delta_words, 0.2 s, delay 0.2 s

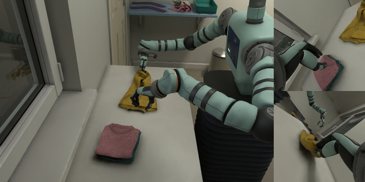R 36 696 1178, -17 76 -62, -3 -63 -77, 0, tips 13 37 103, 18 48 105, 3 45 104. L 25 564 700, -13 99 7, 86 14 -49, 28, tips 12 -19 104, 17 -60 105, 3 -60 105. Base. Camera 1542, 1 58 82, 100 -1 0

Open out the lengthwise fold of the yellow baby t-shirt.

R right 1 down 22 away 5 tipaway 5 tipright 1t501513494i498487495m501497499 L right 0 open 1t500500500i500499500m500500500 B500500500
